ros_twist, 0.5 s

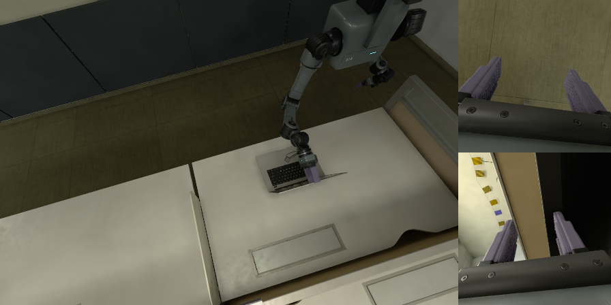R 612 -462 1009, 94 2 -34, -34 -1 -94, 56. L -42 308 751, -52 0 -85, 0 100 0, 94. Base. Camera 863 -855 2000, -46 4 -89, 25 96 -9

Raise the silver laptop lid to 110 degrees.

right_twist: {linear: {x: 0.013, y: 0.001, z: -0.004}, angular: {x: 0.00, y: 0.00, z: 0.00}}
right_gripper: {position: 0.056}
left_twist: {linear: {x: 0.000, y: 0.000, z: 0.000}, angular: {x: 0.00, y: 0.00, z: 0.00}}
left_gripper: {position: 0.094}
cmd_vel: {linear: {x: 0.000, y: 0.000}, angular: {z: 0.000}}
